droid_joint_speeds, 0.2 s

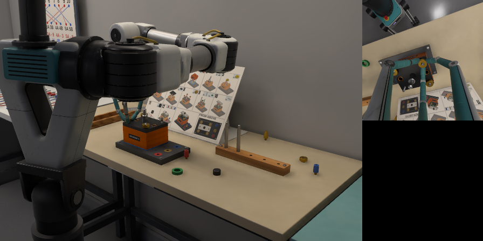R joints 92 15 -84 88 -92 96 -129, 495 73 109, 0 0 -100, 93 37 0, 17, tips 0 -15 199, 13 8 199, -12 9 199. Torso joints 310. Base. Camera -668 -609 532, 88 36 -31, 38 -92 -1

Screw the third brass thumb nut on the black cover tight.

[-0.02, 0.00, 0.03, 0.00, -0.01, 0.02, 1.95, 0.98, 0.000, 0.000, 0.000, 0.000, 0.000, 0.000, 0.000, 0.000, 0.000, 0.000, 0.000, 0.000, 0.00]
